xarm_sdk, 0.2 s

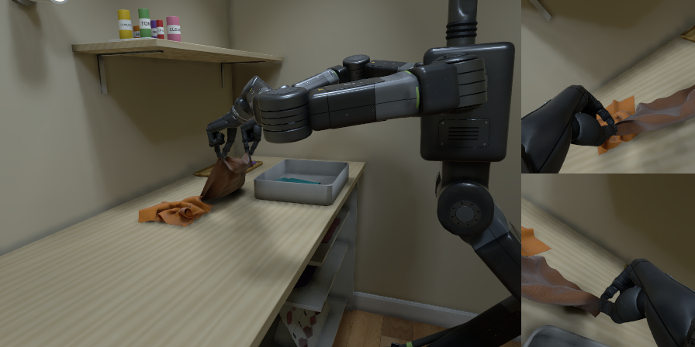R 632 -145 953, 15 7 -99, 99 -6 15, 0, tips 15 37 125, 17 51 125, 6 45 63, -10 43 56, -22 42 51. L 617 77 983, 15 -7 -99, -99 -2 -15, 0, tips 16 -41 125, 16 -55 126, 7 -45 63, -10 -43 56, -22 -42 51. Base. Camera 77 1053 1191, 38 -89 -24, -92 -39 -2
right.set_servo_cartesian([631.7, -145.0, 953.4, 171.5, -4.2, 87.4])
right.set_gripper_position(0)
right.move_thumb(14.6, 36.7, 124.7)
right.move_index(16.7, 50.5, 125.4)
right.move_middle(6.2, 44.8, 63.0)
right.move_ring(-10.0, 42.8, 56.0)
right.move_little(-21.8, 41.9, 50.7)
left.set_servo_cartesian([617.4, 77.0, 982.9, -171.2, -4.4, -89.4])
left.set_gripper_position(0)
left.move_thumb(16.0, -41.4, 124.5)
left.move_index(16.3, -55.0, 125.6)
left.move_middle(6.6, -45.3, 62.7)
left.move_ring(-9.7, -42.8, 55.8)
left.move_little(-21.8, -41.7, 51.1)
base.move(0.0, 0.0, 0.0)

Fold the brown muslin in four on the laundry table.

right.set_servo_cartesian([620.7, -135.0, 986.4, 168.5, -4.3, 88.6])
right.move_thumb(18.8, 66.8, 110.9)
right.move_index(23.1, 21.8, 110.5)
right.move_middle(6.2, 44.5, 63.0)
right.move_ring(-10.1, 43.0, 55.9)
right.move_little(-21.4, 41.6, 51.2)
left.set_servo_cartesian([610.4, 89.0, 1014.9, -168.3, -4.0, -89.6])
left.move_thumb(18.4, -69.8, 110.4)
left.move_index(21.2, -27.7, 111.7)
left.move_middle(6.5, -44.9, 63.2)
left.move_ring(-10.2, -42.4, 55.9)
left.move_little(-21.2, -41.0, 51.4)
